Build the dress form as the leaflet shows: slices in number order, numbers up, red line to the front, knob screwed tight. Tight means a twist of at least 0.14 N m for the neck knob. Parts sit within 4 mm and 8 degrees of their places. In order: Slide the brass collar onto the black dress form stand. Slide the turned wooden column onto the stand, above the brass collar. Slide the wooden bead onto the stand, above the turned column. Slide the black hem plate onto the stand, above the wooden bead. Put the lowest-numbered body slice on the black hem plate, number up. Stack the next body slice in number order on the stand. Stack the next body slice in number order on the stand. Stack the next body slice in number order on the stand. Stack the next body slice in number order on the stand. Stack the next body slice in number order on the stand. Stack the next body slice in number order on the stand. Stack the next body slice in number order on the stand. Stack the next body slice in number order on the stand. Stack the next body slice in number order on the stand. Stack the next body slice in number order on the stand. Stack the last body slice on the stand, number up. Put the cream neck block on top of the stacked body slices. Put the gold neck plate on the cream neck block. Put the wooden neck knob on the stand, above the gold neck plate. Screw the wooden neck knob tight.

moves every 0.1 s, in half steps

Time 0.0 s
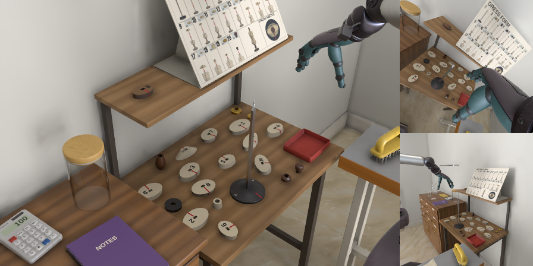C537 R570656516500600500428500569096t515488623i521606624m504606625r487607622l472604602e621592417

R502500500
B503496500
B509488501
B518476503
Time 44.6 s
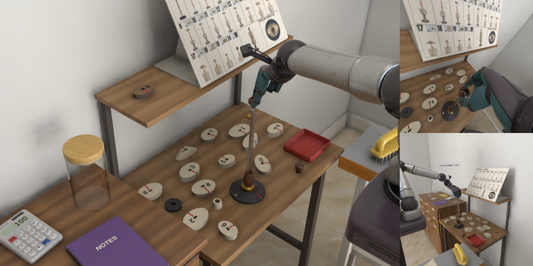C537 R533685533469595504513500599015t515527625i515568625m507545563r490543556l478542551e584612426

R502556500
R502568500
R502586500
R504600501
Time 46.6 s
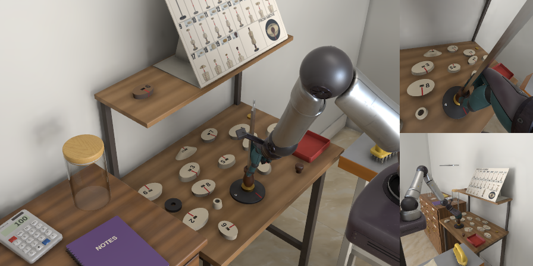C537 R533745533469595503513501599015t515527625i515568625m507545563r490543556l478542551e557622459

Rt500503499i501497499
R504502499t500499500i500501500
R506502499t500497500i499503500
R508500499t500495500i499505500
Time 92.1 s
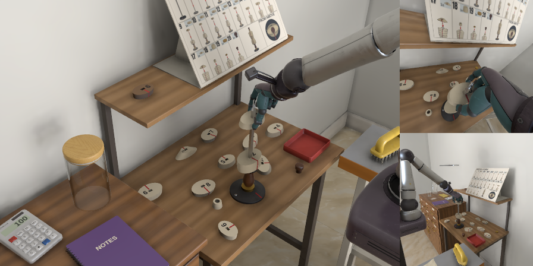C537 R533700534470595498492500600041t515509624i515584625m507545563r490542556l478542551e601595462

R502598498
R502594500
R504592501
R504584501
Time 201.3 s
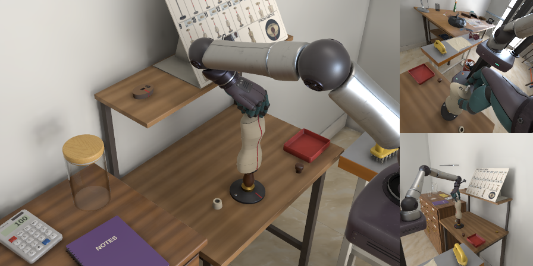C537 R532695533511595528592500462020t516522624i515570625m507545563r490542556l478542551e557621465

R502500500
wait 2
Rt500505499i500494499
R502500498t500499500i500499500
Rt500498500i500502500
R501498496t500496500i500504500
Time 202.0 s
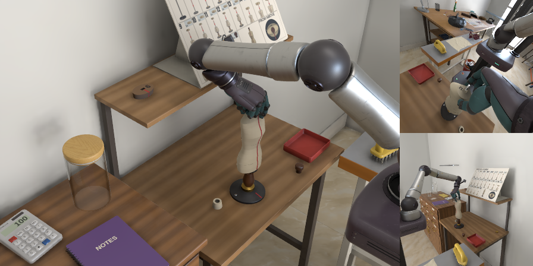C537 R532695533511595528592500462023t516520624i515572626m507545563r490542556l478542551e557621465

R497488491500494500500t500494500i500508500m500499503r500499502l500499501
R495476485498488502500m500500506r500497503l501497503
R491470470498480502500t499498500i500504500m500498507r500499506l500499504
R488476455496474501500m500500506r500499504l500499503
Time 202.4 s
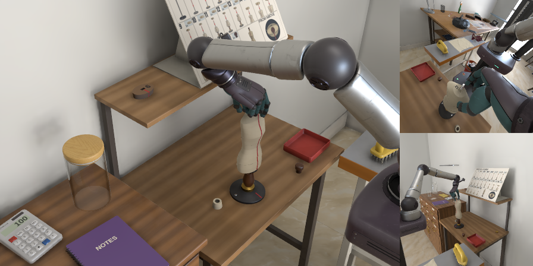C537 R530692529508596527595500470031t515515624i515578626m507543569r490540560l478540554e559619463

R483504436496466501500m500500505r500500503l500501504
R479536425494462501500r500500502l501499504
R479568427492460501500m500500502r500500502l501499504
R477588437492460501500m500500501r500500502
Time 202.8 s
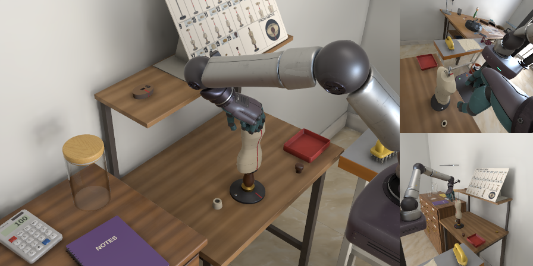C537 R526699517502597525600500492031t515515624i515578626m507544573r490540563l479539559e562617455

R476600455492460501500r500500502
R473606469494458501500r500500502
R469608482494458501500
R467610490494458499500
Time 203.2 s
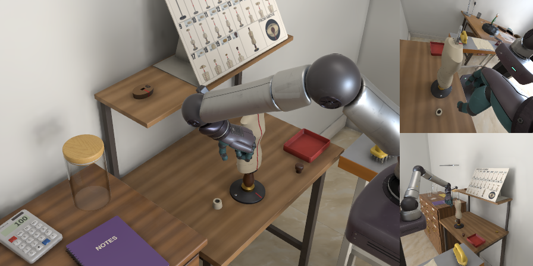C537 R520718511496598521598500518031t515516624i515578626m507544574r490540566l479539559e558621451

R465610500494458499500
R462610505494458499500
R461610511494458499500
R461608513494460499500
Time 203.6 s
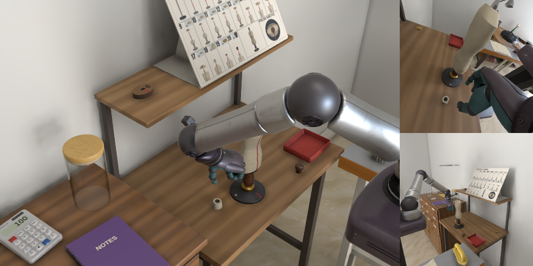C537 R513738512493599516591499542031t515516624i515578626m507544574r490540566l479539559e550632451

R463598516494464499500
R467584514496468499500
R475564512498474500500
R482546511498480500500
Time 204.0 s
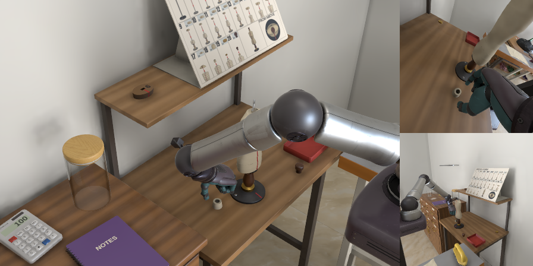C537 R507753515492599512581500558031t515516624i515578626m507544574r490540566l479539559e544642452

R491526506
hold
R500502500
hold
hold
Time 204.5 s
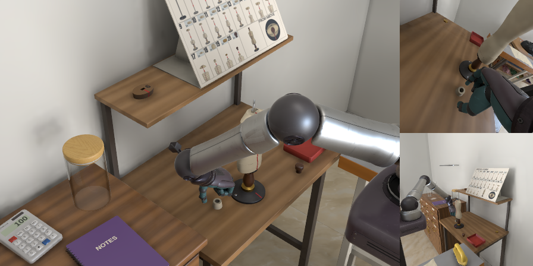C537 R506755515492599511579500561031t515516624i515578626m507544574r490540566l479539559e543644453

R511506506t500503500i500496500
R520516514t501514499i501486498m500500498r500501499l500501499
R521526516t501505500i501495499m499500500r500500501l500501500
R516532513t501517497i502484497m500500498r500500498l500500498
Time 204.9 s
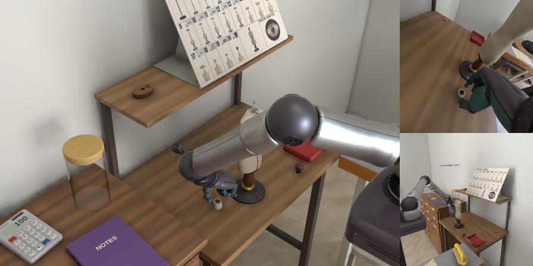C537 R508758517492599511579500561017t516524624i516569624m506544573r490540565l479540559e542645454

R511534506t499496501i499505501m500500502r500500501l500499501
R508534503
R504526501m500500502
R502518500t500496500
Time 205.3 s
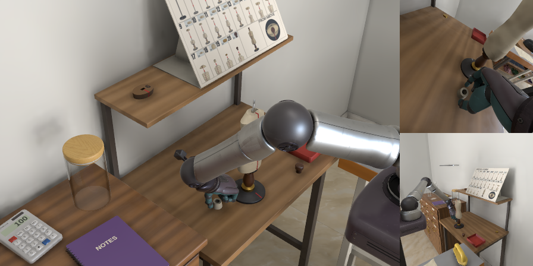C537 R509764518492599511579500561023t514521625i515573625m506544574r490540566l478539560e541649454

R502510500
hold
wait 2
Rt500506500i500495500
hold
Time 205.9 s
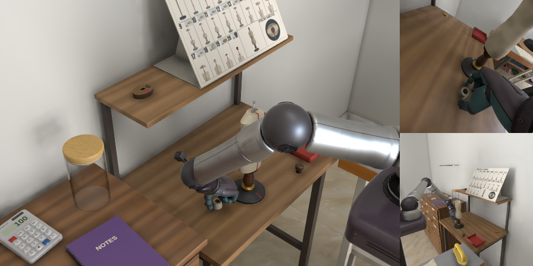C537 R509765518492599511579500561022t515521624i515573625m506543574r490540566l478539560e540650454

Ri500495500
Rt500504500i500495500
Rt500504500i500495500
Ri500495500
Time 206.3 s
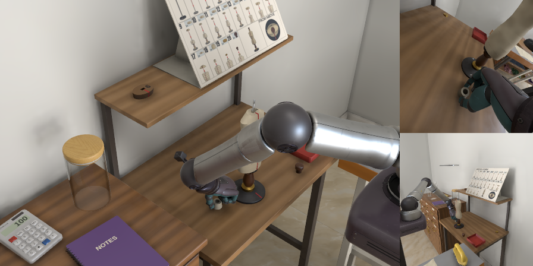C537 R509765518492599511579500561013t515527624i515567626m506543574r490540566l478539560e540650454

Rt501500500i500498500
Rt501504499i501494498m500500499r500500499l501501499
Rt501509498i502490497m500500497r500500497l501500497
Rt501512497i502489497
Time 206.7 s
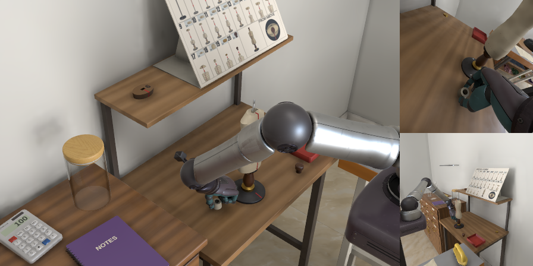C537 R509765518492599511579500561012t515527624i515565625m506544573r490540565l479539559e540650454

R502496500m500500497r500500497l501500497
R502480498t500512497m500500497r500500497l501501497
R502460498500498502500i501489497m500500497
R503434494500496502500m500500497r500500497l500500498
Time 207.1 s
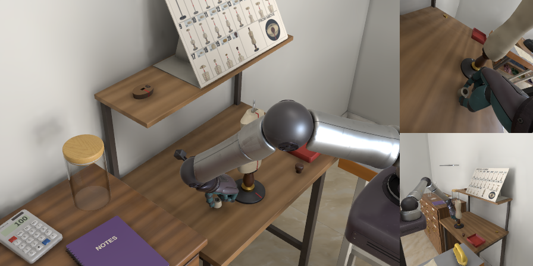C537 R509762518491599511579500561011t515528624i516565625m507544569r490540561l479540555e541648454

R505414493500494500500t501511497m500500497r500500497l500500498
R506394487500492500500e541422487
R509380481500490500500m500500497r500501497l500501498e552412485
R510372479500488500500e562410485
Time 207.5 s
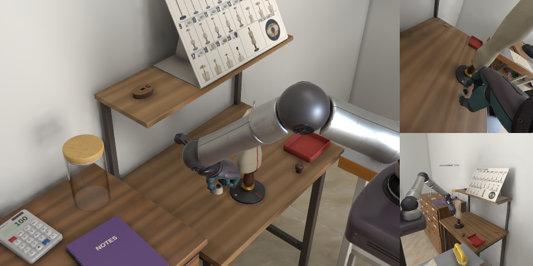C537 R509745515490599510576501565011t515528624i515565625m507544566r490540558l479540553e548635451

R512370480500486498500m500500497e568414484
R511370482500486498500
R513368486500486500500m500501498r499501499l500501499
R516368493500486500500
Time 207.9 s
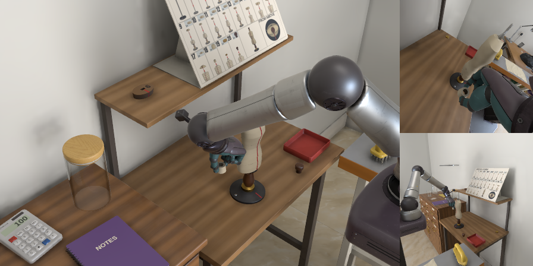C537 R511722512490599510570500571011t515528624i515565625m507544563r490541557l479541552e561620449

R516368499500484500500
R521370508500484500500r500502499
R525372517500486500500
R533376528500486500500
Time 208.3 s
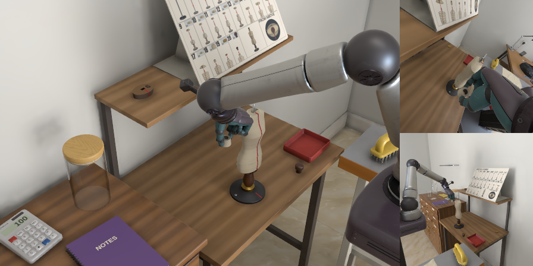C537 R514699513489599508563501577012t515528624i515565625m507545563r490543556l478541551e575608450

R542382540500484500500
R553396554500482500500
R563412568500482498500
R566442573502482498500
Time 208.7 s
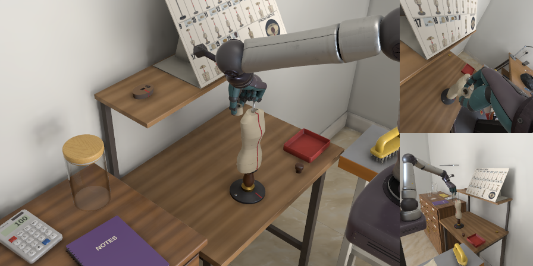C537 R522680521488599507555501584012t515528624i515565625m507545563r490543556l478541551e590599455

R564468571502482500500
R553494556500486500500
R541506542500490500500
R524510523
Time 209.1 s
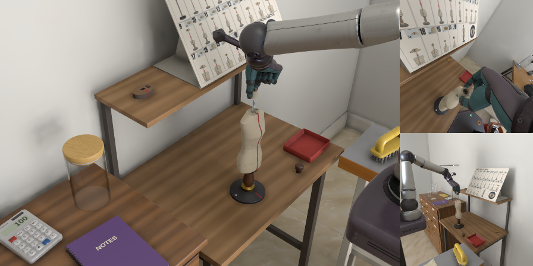C537 R532677532488599506547500588012t515528624i515565625m507545563r490543556l478541551e599596459

hold
hold
hold
R502504500
R502512502
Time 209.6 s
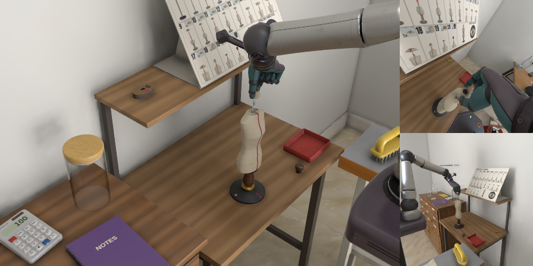C537 R533678533488599506546500589012t515528624i515565625m507545563r490543556l478541551e599595460

R504518503
R504522501
R504520501
R502518500
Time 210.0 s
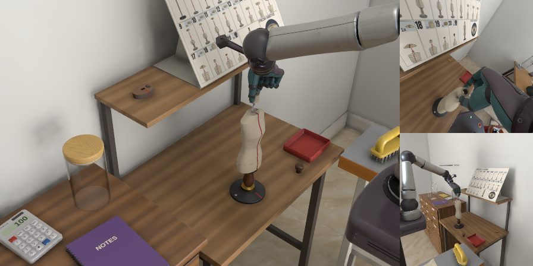C537 R533682533488599506546500589012t515528624i515565625m507545563r490543556l478541551e597596459

R502530500
R502546500
R504546501
R504534501
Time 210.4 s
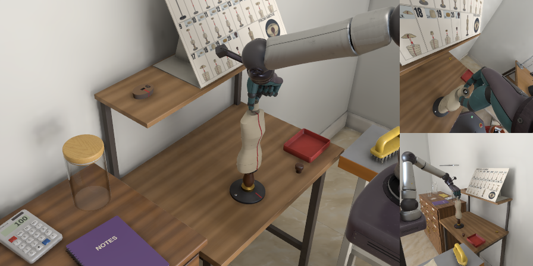C537 R533688533488599506546500589012t515528624i515565625m507545563r490543556l478541551e594597459

R504516501
R504506501
hold
hold
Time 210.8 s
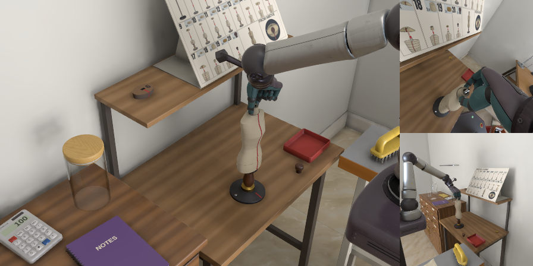C537 R533691533488599506546500589012t515528624i515565625m507545563r490543556l478541551e592598459

hold
Rt501509498i501492498
Rt501499501i500504502m500500502r500500501
Rt500484503i499519503m500499505r500499502l500500501
Rt499469501i499534500m500499508r500497506l501498502
Rt500464498i500534497m500499508r500499506l501499504
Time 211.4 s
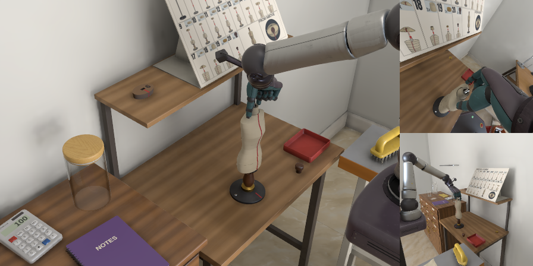C537 R533691533488599506546500589045t515507627i514591627m507543569r490541559l479540552e592598459

Ri501522495m500500506r500499504l501498507
Rt500486497m500500504r500500502
Rr500500502
Ri500501500r500500502l500500502
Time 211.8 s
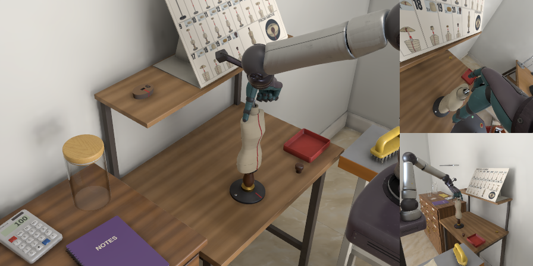C537 R533691533488599506546500589072t515488623i515606623m507543574r490541563l479539559e592598459

R506500499502498500500t500508501i500488502r500499503
R518500501502492500500t500512501i500481498
R534504504500486500500t500515500
R555510512498478500500t500512495i500487487
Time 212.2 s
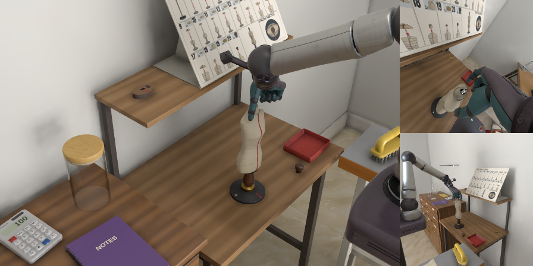C537 R536691534488599506541500591049t515502624i515587622m507543574r490540566l479539560e595597459

R571522523498470500500t500512489i501489485
R580542541500466498500t501512484i501490488
R579562559500464498500t501510487i501497494
R563578577500470498500t500507492i500498498
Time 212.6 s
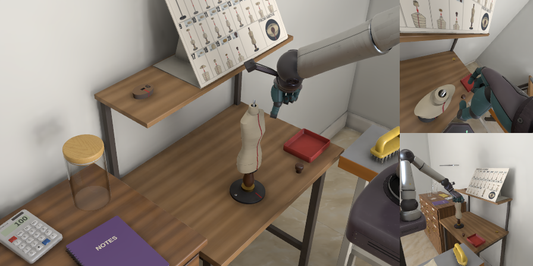C537 R549699541488599503522500598029t516516608i516576608m507543574r490540566l479539560e603594462

R547584588500474498500t500503497i500497500
R528588594500480498500t500502499i500499500
R513590598500486498500t501505499i501496499m500500499r500500499l500500499
R500590602500490500500t500502500i500499500m499500500r500500501l501500500
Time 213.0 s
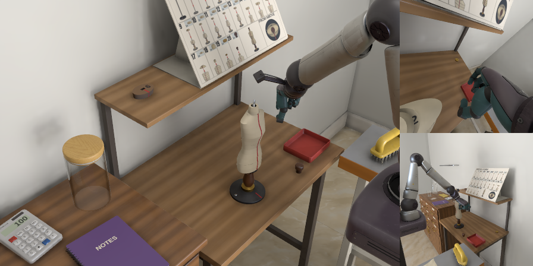C537 R554715557489599501510500599023t516521606i517573607m507543574r490540565l479539559e587599471

R493588604500490500500t500504500i501494499m500500499r500500499l500500499
R487586603500492500500t500499501i500500501m500500501r500500501l500500501
R485584605500492500500t500502499i500497499m500500499r500500499l500500499
R481584604502494500500t500499500i499503501m500500501r500500501l500500501
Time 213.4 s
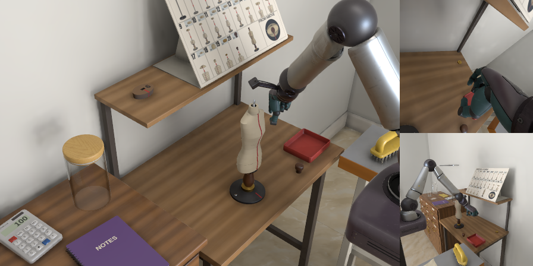C537 R552728573490599500505500600021t516522606i517571607m506543574r490540566l479539559e575610490

R478582608502494500500
R478578608502496500500
R480574612500496498500i500501500
R481570614500496498500
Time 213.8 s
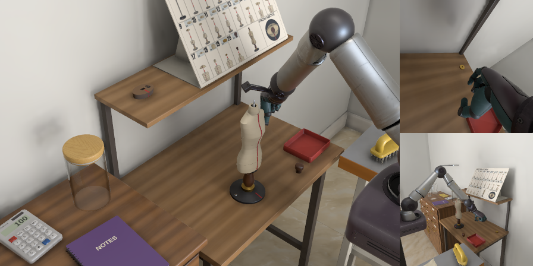C537 R549744595491600500501500600022t516521606i516573608m506543574r490540566l479539560e570624509

R481566618500494498500
R482560621502494500500
R484556619502494500500
R489548608502496500500e548590594
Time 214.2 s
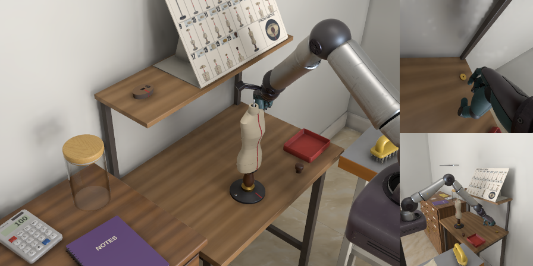C537 R546755616492600500497500600022t516521606i517573608m506543574r490540566l479539560e576639528

R489540594500496500500e549584578
R493530574
R494522554502498500500
R497512530
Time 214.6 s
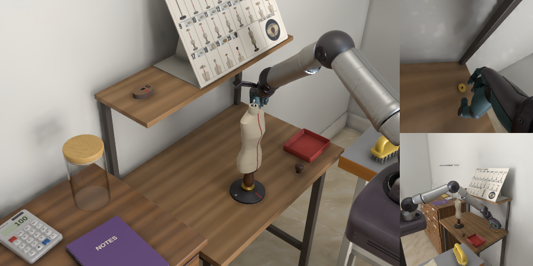C537 R545760628493600499495500600022t516521606i517573608m506543574r490540566l479539560e583651539

hold
hold
hold
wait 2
R499500496
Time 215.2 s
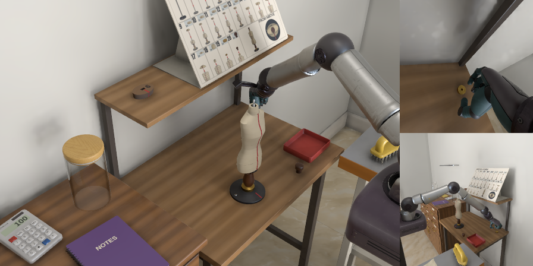C537 R545761629493600500495500600022t516521606i517573608m506543574r490540566l479539560e583653540

hold
R499498496
hold
hold
hold
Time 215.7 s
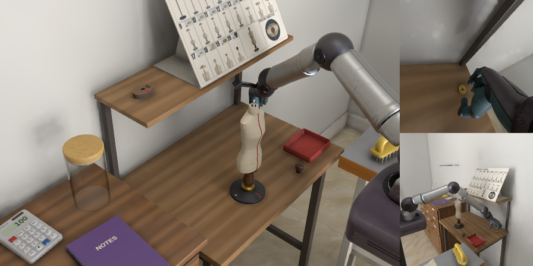C537 R544761629493600500495500600022t516521606i517573608m506543574r490540566l479539560e583653540

R500506510
R500516520
R500528522
R501532516
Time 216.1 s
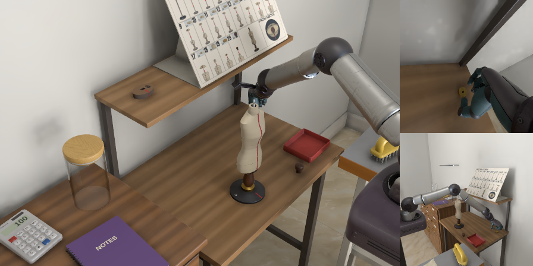C537 R544764632493600500495500600022t516521606i517573608m506543574r490540566l479539560e584657542

R501534508500500500500
R501532504
R500526500
R500520498
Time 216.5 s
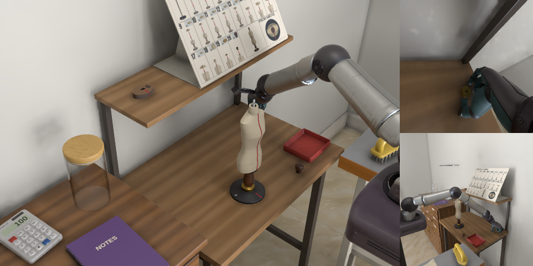C537 R544769633493600500495500600022t516521606i517573608m506543574r490540566l479539560e584663543

R500510498
hold
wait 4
R504500499
hold
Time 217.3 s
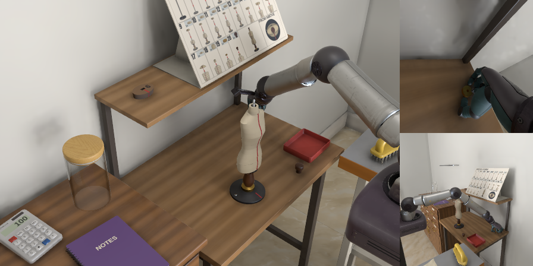C537 R544771633493600500495500600022t516521606i517573607m506543574r490540566l479539560e583664543

hold
hold
R500502498
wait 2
Rt501505500i500495500
hold
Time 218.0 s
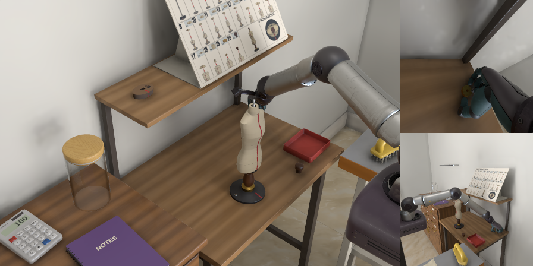C537 R544771633493600500495500600019t517523606i517571607m506543574r490540566l479539560e583664543

hold
Ri500496500
Ri500496501
Rt500497501i501496501
Rt500499500i500499500
Rt500502499i500498499m500500498r500500498l500500498
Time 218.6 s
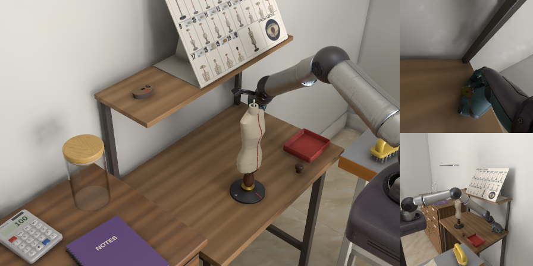C537 R544771633493600500495500600015t517524606i518565608m506543574r490540566l479539560e583664543

Rt500504499i500498499m500500497r500500497l501500497
Rt500504499i500497499m500500497
R501492496i500496499m500500497r500500497l501501497
R503476492500498500500t500503500m500500497r500500497
